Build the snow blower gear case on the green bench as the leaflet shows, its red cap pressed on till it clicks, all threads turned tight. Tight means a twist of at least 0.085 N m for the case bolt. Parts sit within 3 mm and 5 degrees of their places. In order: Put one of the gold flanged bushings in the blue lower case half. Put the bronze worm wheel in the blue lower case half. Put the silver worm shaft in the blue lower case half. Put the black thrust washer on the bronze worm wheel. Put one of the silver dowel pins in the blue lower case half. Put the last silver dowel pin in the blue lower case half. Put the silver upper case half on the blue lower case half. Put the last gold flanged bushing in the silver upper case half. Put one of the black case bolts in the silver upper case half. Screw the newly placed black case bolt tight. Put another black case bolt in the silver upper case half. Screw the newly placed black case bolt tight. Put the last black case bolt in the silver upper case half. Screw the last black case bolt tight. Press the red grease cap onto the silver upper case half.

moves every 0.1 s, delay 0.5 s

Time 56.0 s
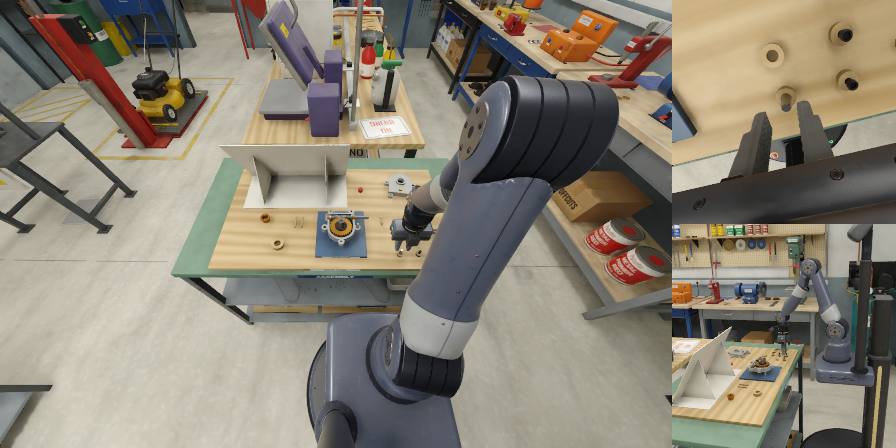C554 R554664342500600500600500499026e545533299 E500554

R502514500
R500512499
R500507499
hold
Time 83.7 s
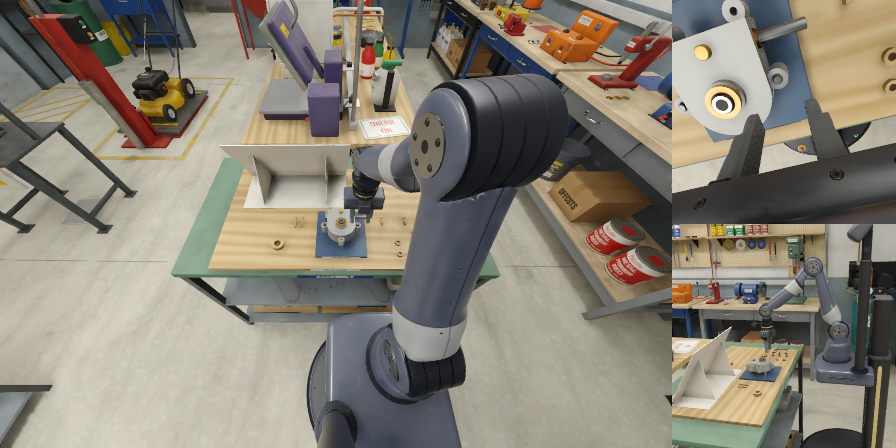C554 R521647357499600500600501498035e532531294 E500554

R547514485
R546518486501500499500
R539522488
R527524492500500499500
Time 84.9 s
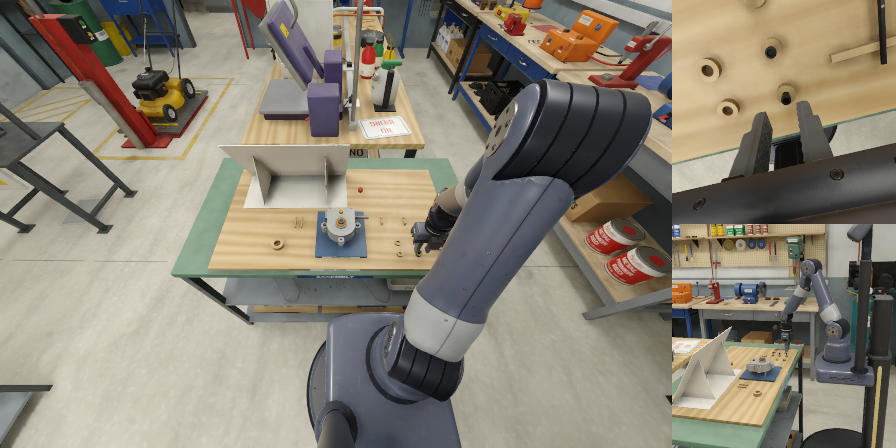C554 R570665341500600500600500498026e553534299 E500554

hold
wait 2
R502510500
R504519500500500500474
R503514500
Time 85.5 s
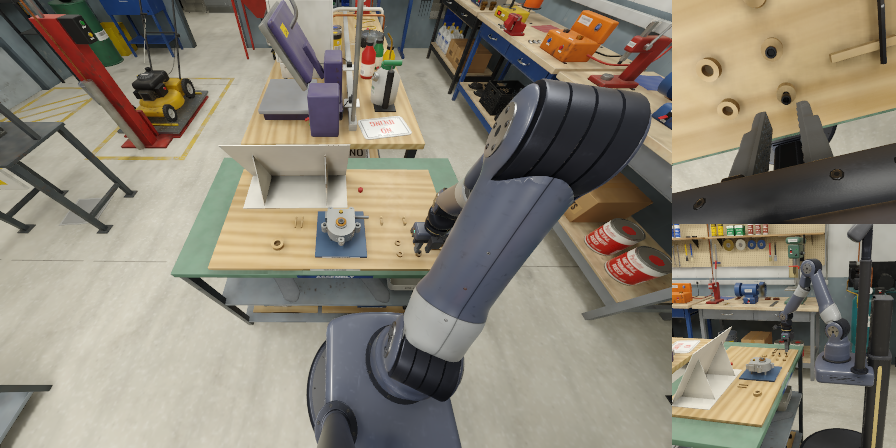C554 R570665341500600500600500498026e553534299 E500554

R501505500
hold
hold
hold
hold
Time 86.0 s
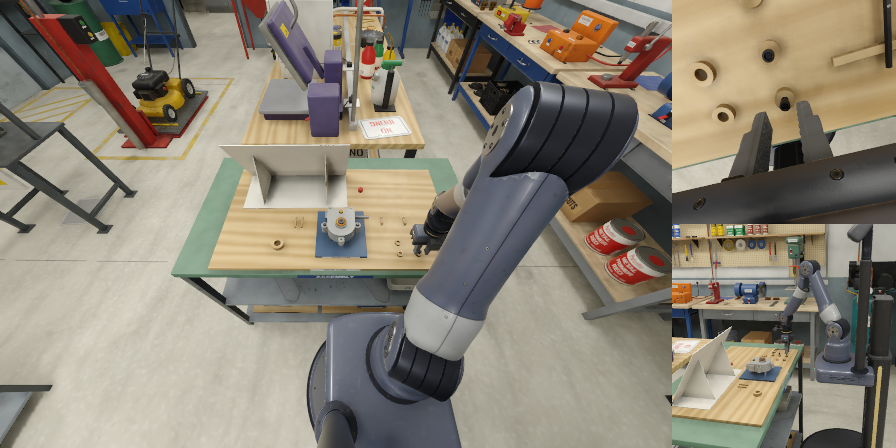C554 R571670341500600500600500498026e555537303 E500554

hold
R499485500
R495470500
R480466500
R464469502
R454475503
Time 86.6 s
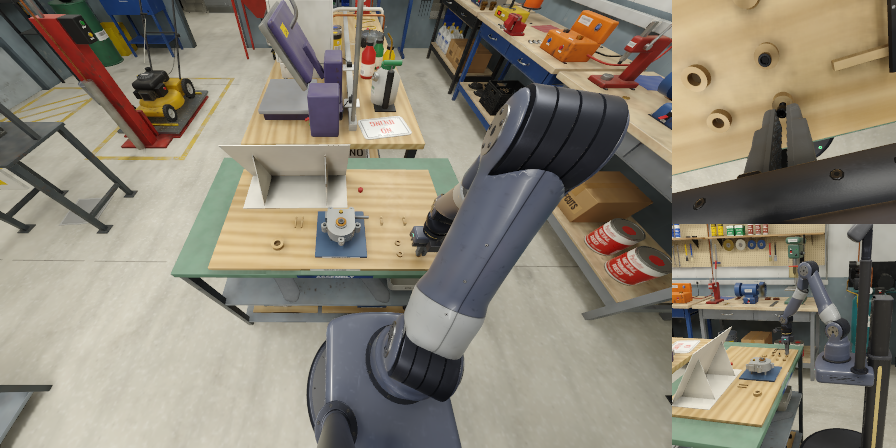C554 R571671341500600500600500498008e555537304 E500554

R451482503
R449486503
R447487504
R447487504
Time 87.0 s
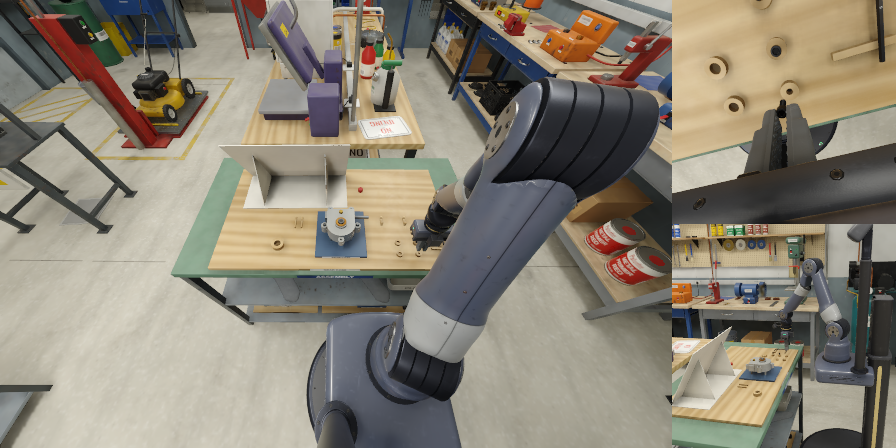C554 R567661341500600500600500498008e550532296 E500554

R448488504
R448489504
R449491504
R448497504
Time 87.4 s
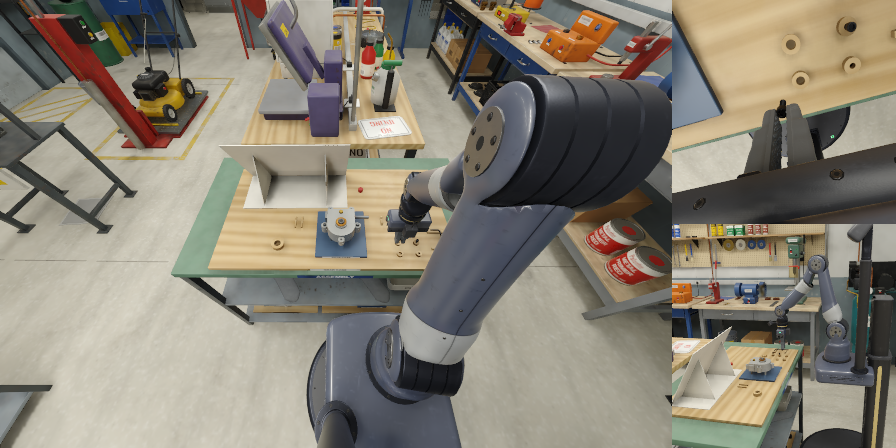C554 R546652343500600500600500498008e540529288 E500554

R451505504
R468516503
R487523501
R497517500
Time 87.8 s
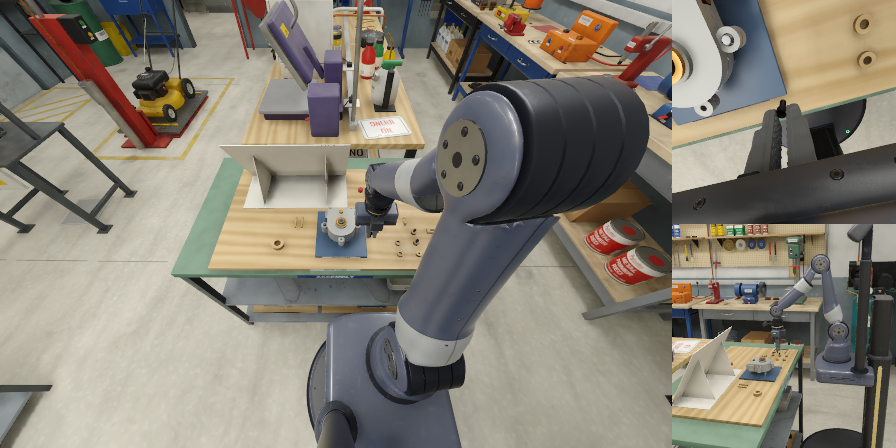C554 R523647345500600500600500498008e533528285 E500554

hold
hold
hold
hold
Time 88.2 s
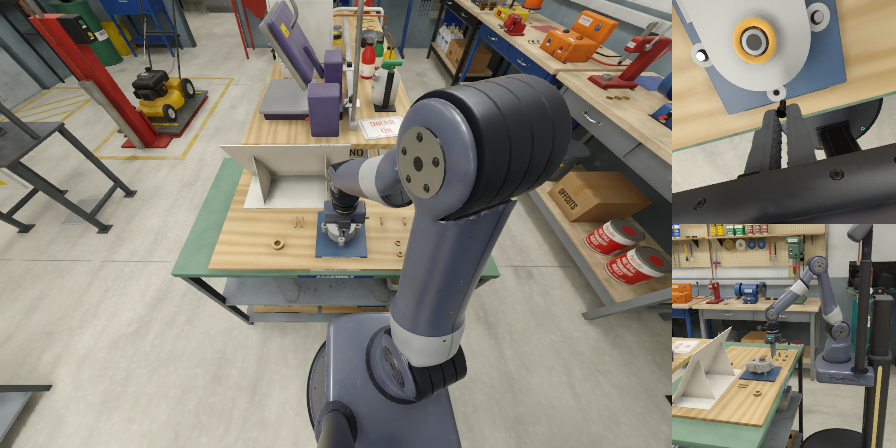C554 R504649346500600500600500498008e526530290 E500554

hold
R502499500
hold
hold
hold
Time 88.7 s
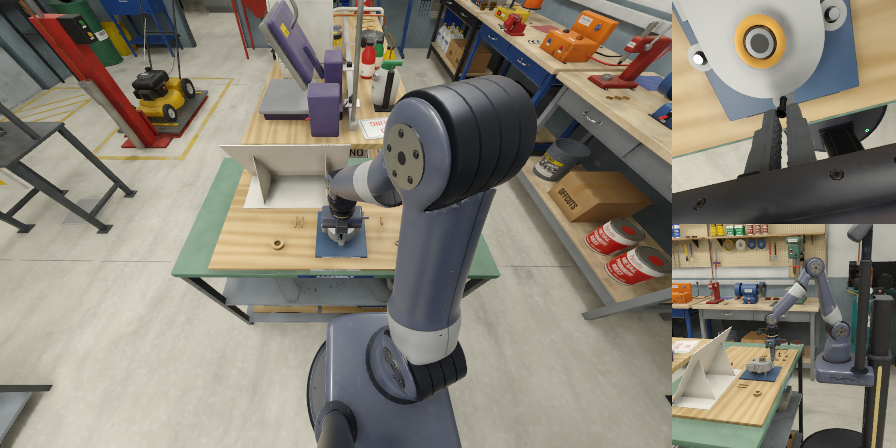C554 R503653346499600500600501498008e524531293 E500554

R500500500
R500501500
R500504499
R500506499
R501506499
R501506500
R501506500
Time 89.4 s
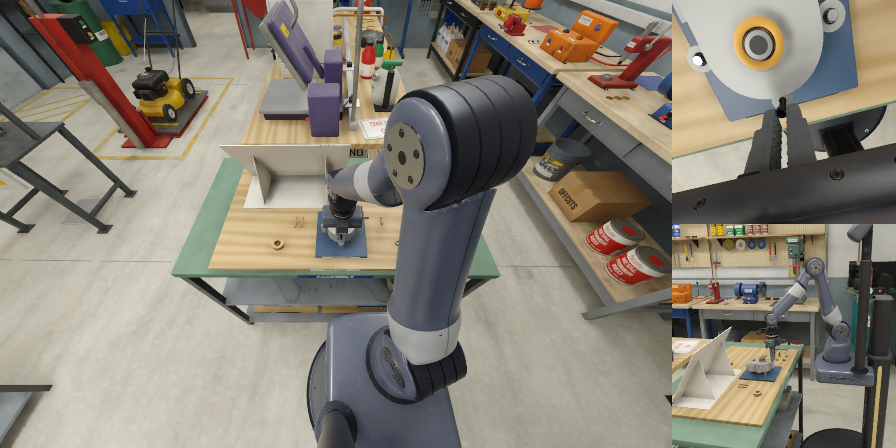C554 R503653347499600500600501498008e524531293 E500554

R501506500
hold
hold
R499502500500500500510
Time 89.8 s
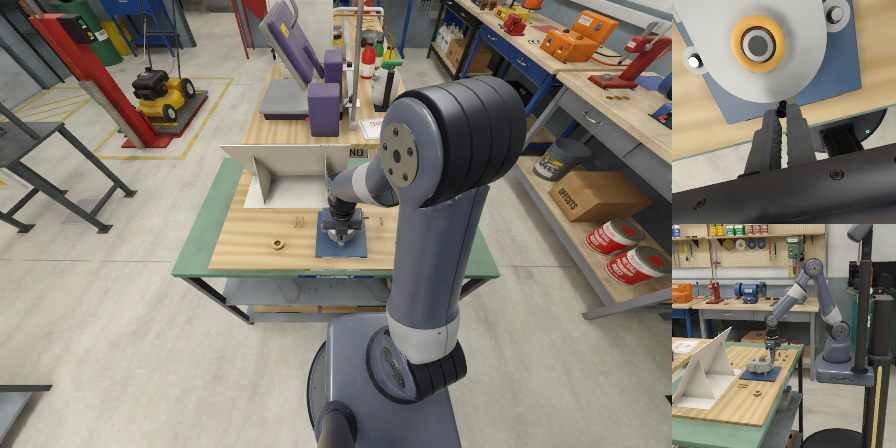C554 R503655346499600500600501498008e524532295 E500554

R499502500500500500505
hold
hold
R501499498
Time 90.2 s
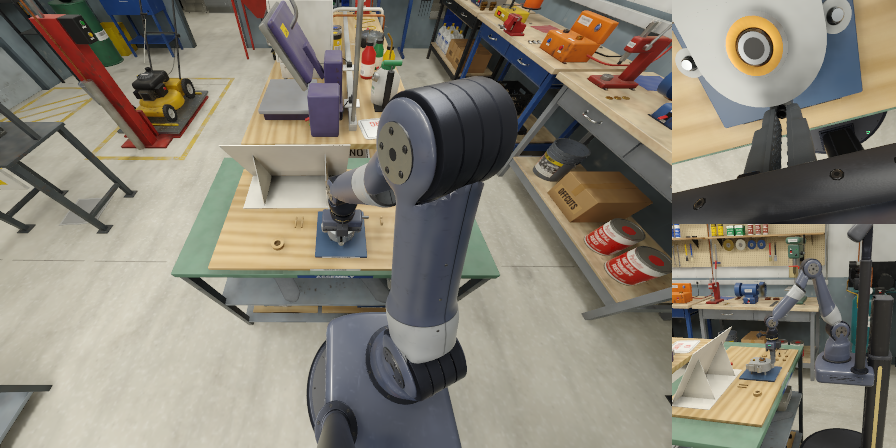C554 R503657347500600500600500498009e523533296 E500554

R501500492
R503501488500500500487
R512501491
R520500496
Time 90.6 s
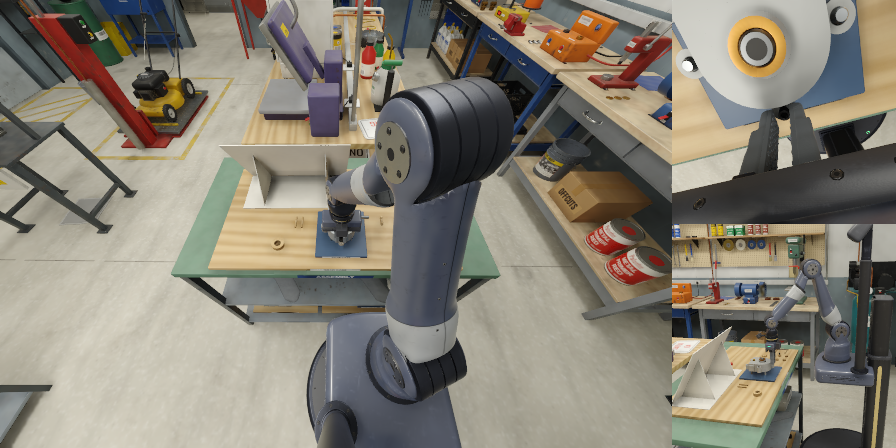C554 R503658347500600500600500498014e523533297 E500554

R516500499
R507500500
hold
hold
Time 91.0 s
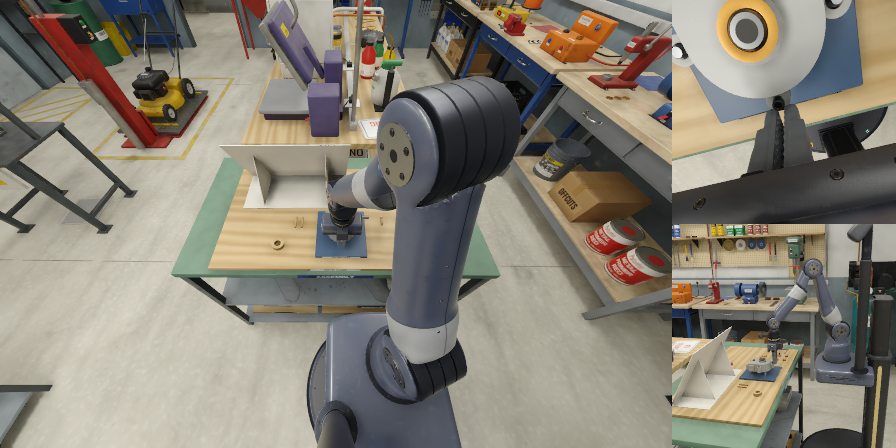C554 R504658343500600500600500498000e523532295 E500554

R494499501
R489499502
R492500504
R496499506
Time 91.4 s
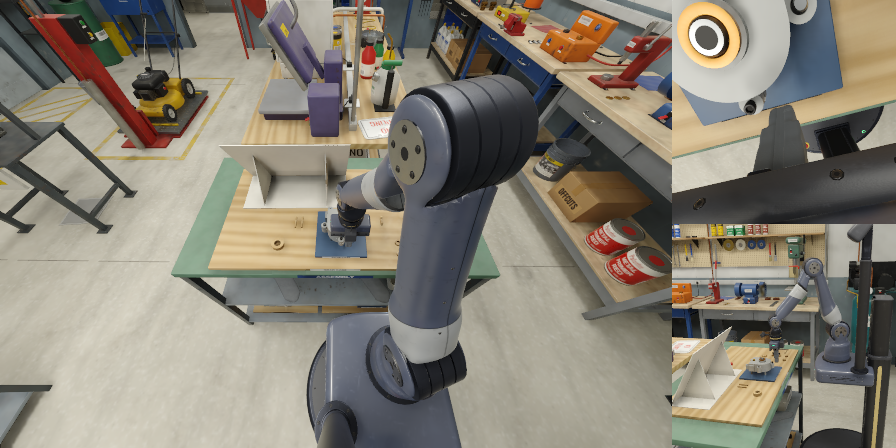C554 R509658343500600500600500498000e526532295 E500554

R490499505
R481499504
R483499501
R494499499
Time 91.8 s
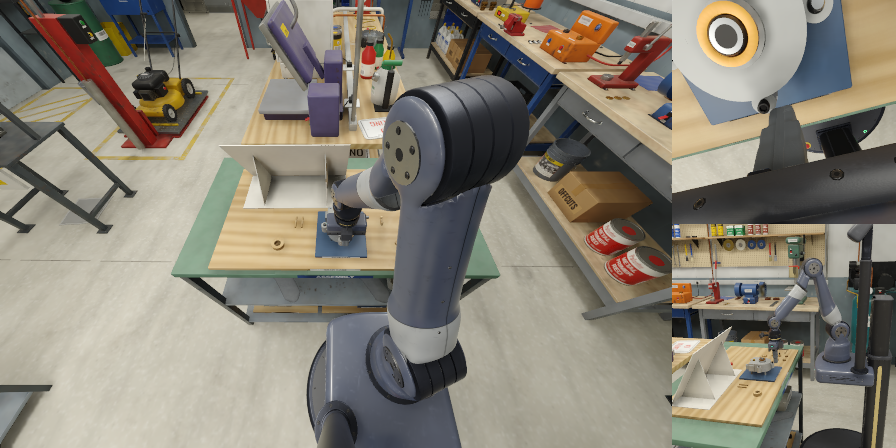C554 R506658344500600500600500498000e525532295 E500554

R510499496
R519500498
R515500503
R504499506
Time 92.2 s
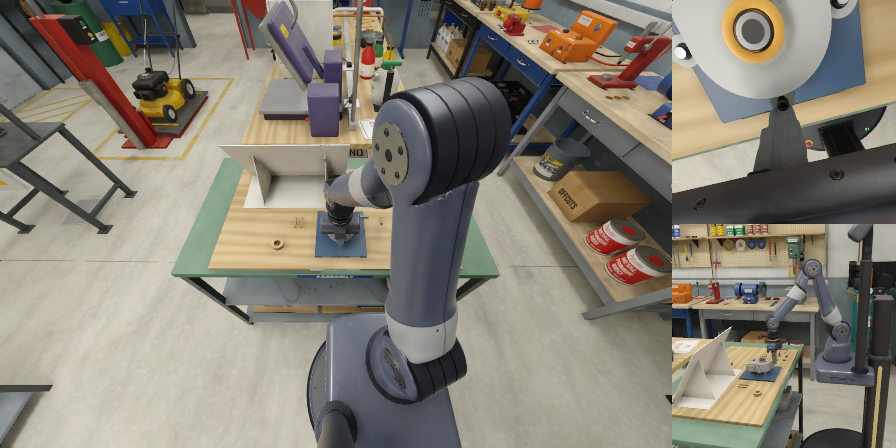C554 R502658345500600499600500498000e522533297 E500554

R490499504
R481499504
R484499501
R495499498
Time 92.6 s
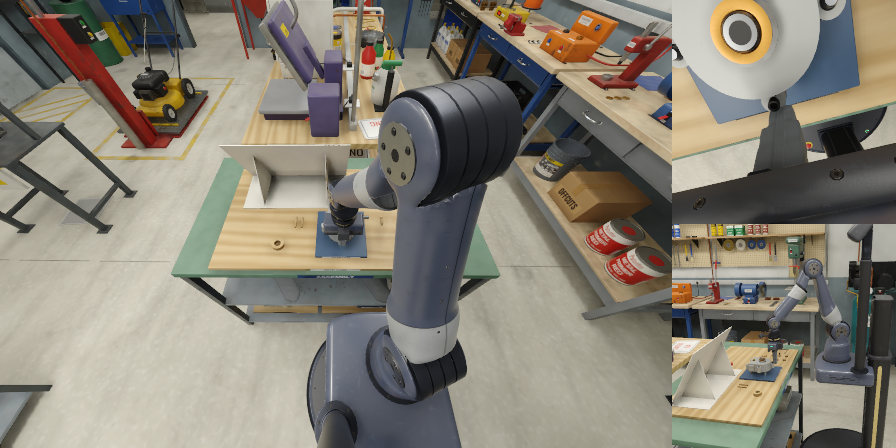C554 R504658344500600500600500498000e524532295 E500554

R509499496
R519500498
R515500503
R504499506
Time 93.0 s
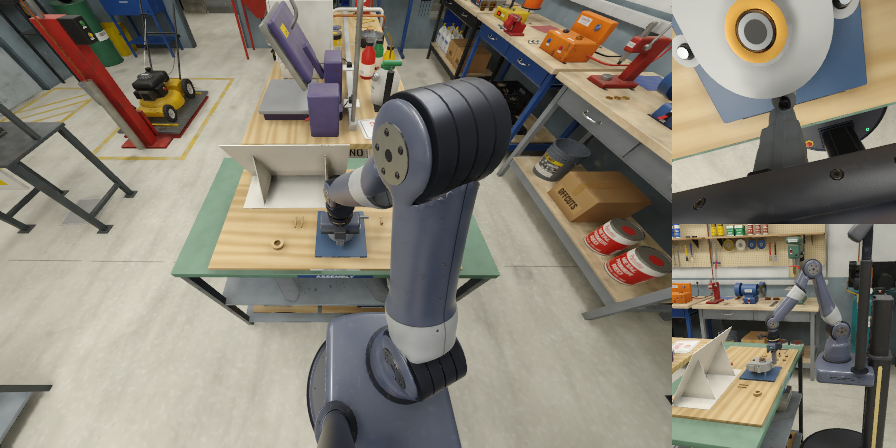C554 R501658345500600499600500498000e522533297 E500554

R490499505
R481499504
R483499501
R493499499
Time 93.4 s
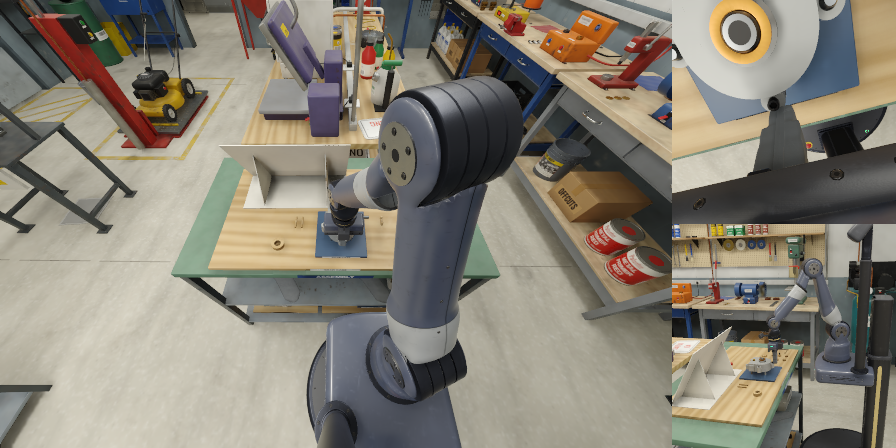C554 R505658344500600500600500498000e524532295 E500554

R509500497
R519500498
R515499502
R504499505
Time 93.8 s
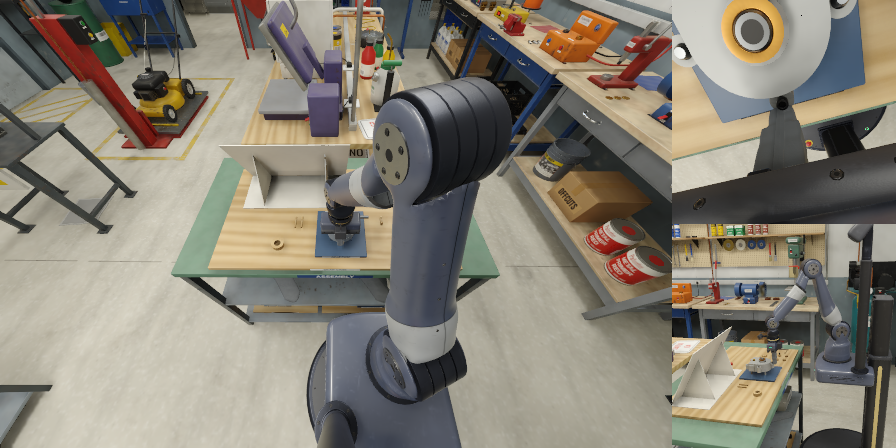C554 R501658345500600499600500498000e522533297 E500554

R490500504
R481500504
R483500501
R494499498
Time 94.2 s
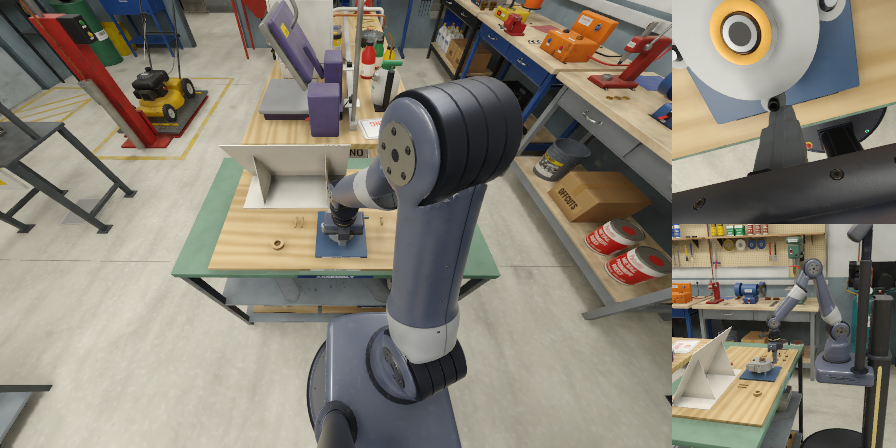C554 R505658344500600500600500498000e523532296 E500554

R509500496
R519500498
R515499503
R504499506
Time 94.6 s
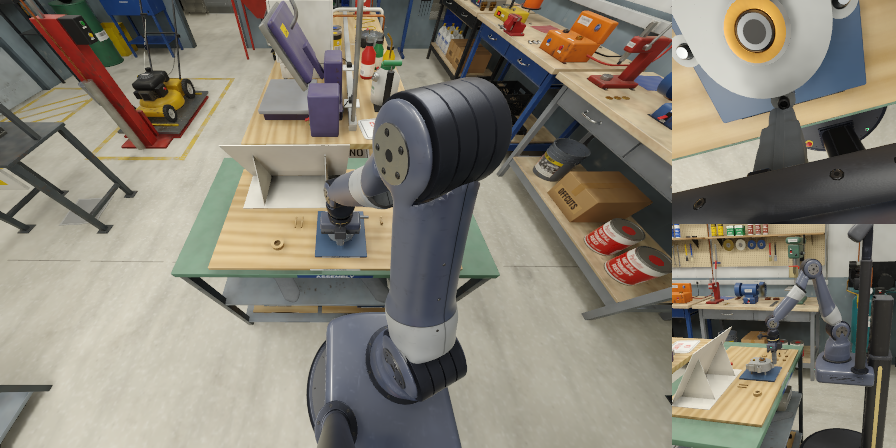C554 R501658345500600499600500498000e522533297 E500554

R490500504
R481500504
R483500501
R494499499
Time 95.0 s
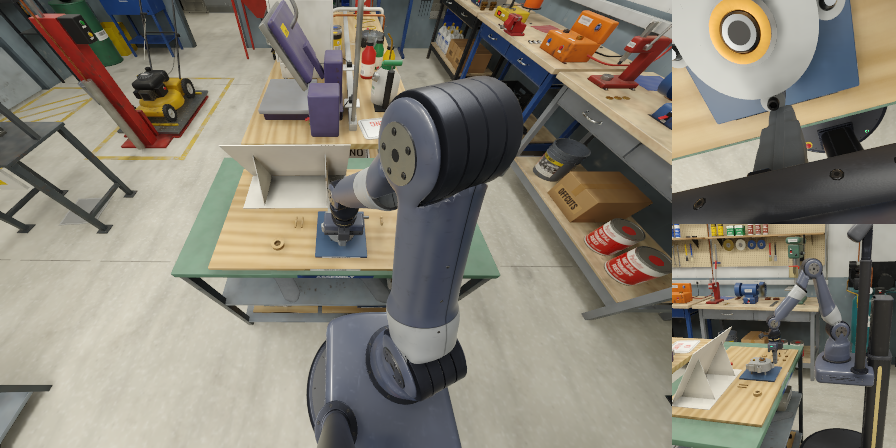C554 R505658344500600500600500498000e524532295 E500554

R509500497
R518500498
R515499502
R504499505
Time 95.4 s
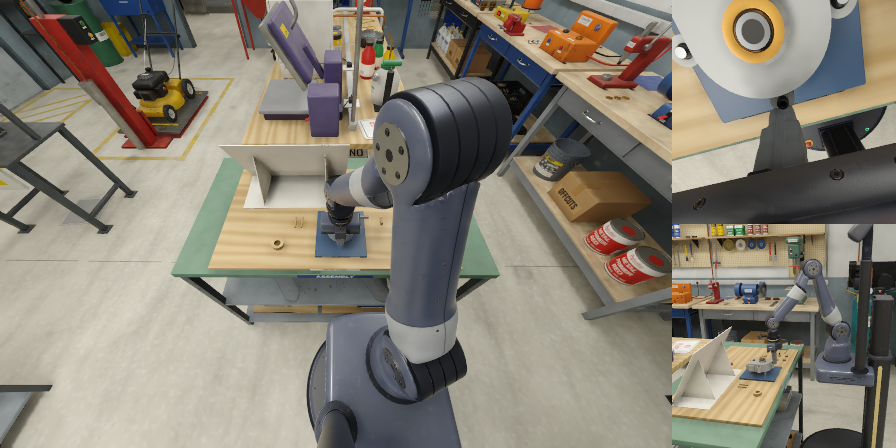C554 R501658345500600499600500498000e522533297 E500554

R490500504
R481500504
R483500501
R494500498
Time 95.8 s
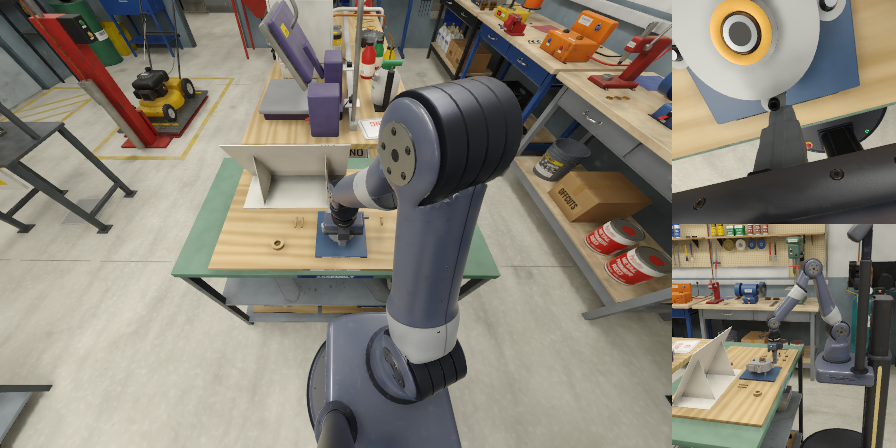C554 R505658344500600500600500498000e523532296 E500554

R509500496
R519499498
R515499503
R504499506
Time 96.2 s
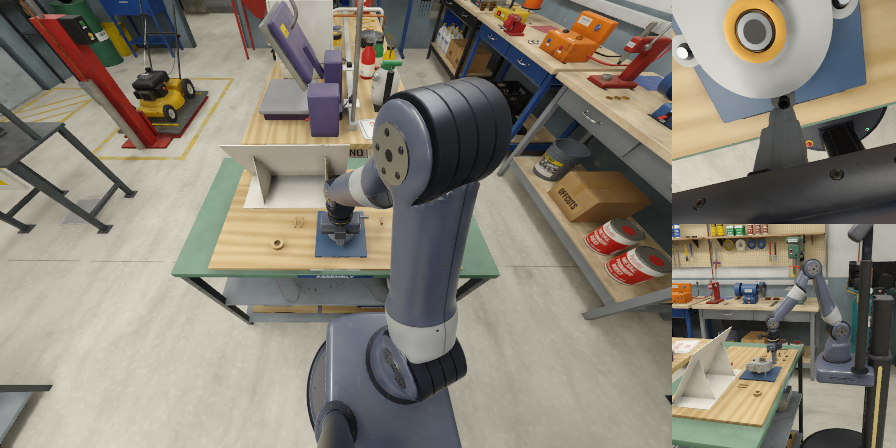C554 R501658345500600499600500498000e522533297 E500554

R490500505
R481500503
R483500500
R495500497
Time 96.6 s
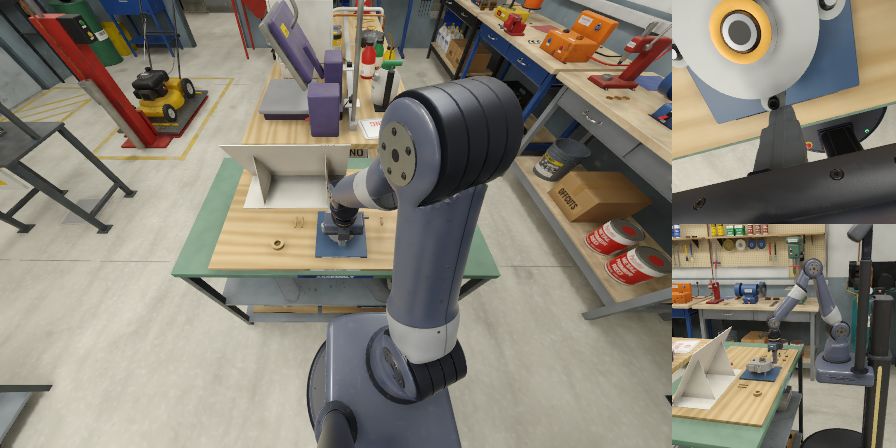C554 R505658344500600500600500498000e524532295 E500554

R516500494
R530499496
R523499498
hold
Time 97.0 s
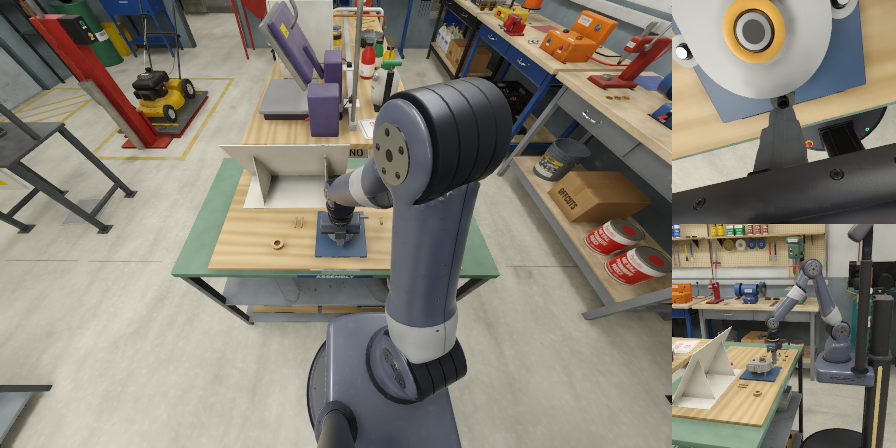C554 R501658345500600499600500498000e522533297 E500554

R501500500
hold
R500500500
R494500501
